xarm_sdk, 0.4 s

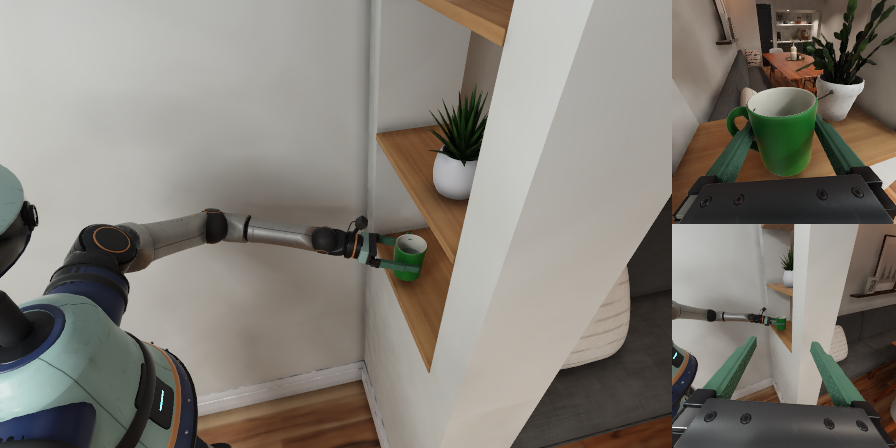R 436 -342 343, 40 90 -16, 90 -42 -11, 80. L 696 293 81, 94 -27 -22, -26 -96 7, 78. Camera 384 -363 800, 14 75 -65, 98 -21 -4
right.set_servo_cartesian([436.1, -341.9, 342.6, -146.0, -78.8, 31.8])
right.set_gripper_position(850)
left.set_servo_cartesian([696.4, 292.8, 81.3, 163.3, -76.4, 1.0])
left.set_gripper_position(829)

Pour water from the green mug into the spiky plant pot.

right.set_servo_cartesian([435.5, -342.1, 342.6, -146.0, -78.8, 31.7])
left.set_servo_cartesian([685.1, 193.1, 83.8, 147.8, -67.3, 6.6])
left.set_gripper_position(584)
